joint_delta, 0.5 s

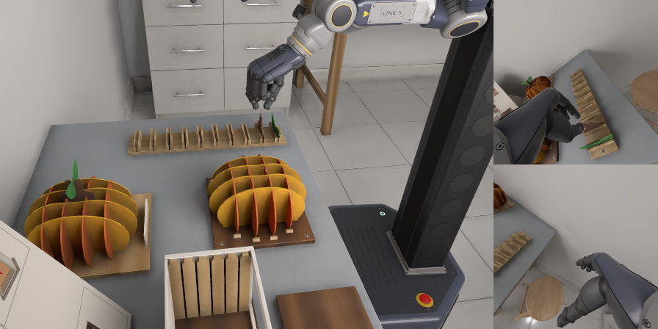R joints -47 41 46 110 -28 -98 -16, 500 -139 252, 0 0 -100, 100 0 0, 96, tips 15 -12 123, 21 106 124, 4 106 125, -13 107 122, -28 104 102. L joints 71 -44 -69 111 -38 -50 -3, 417 84 92, 7 0 -100, -98 -16 -7, 1, tips 15 -35 124, 16 -59 126, 6 -43 74, -10 -41 66, -22 -39 60. Torso joints 617. Base. Camera 530 898 539, -8 -80 -60, -100 8 3

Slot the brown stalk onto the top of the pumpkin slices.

R501501500500500499499500t500500500 L511463559425458614531501t500500500i499500500m500500500r500500499l500500500 T499 B500500500
